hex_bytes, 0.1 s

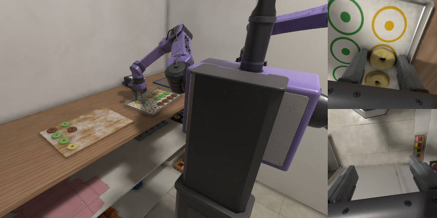R 384 267 831, 0 100 0, -82 0 57, 94. L -150 516 1109, 0 100 0, -83 0 56, 54. Base. Camera 534, 1 46 89, 100 -2 0

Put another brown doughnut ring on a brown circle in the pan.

8008008008008008000008258097908008008006E4800800800
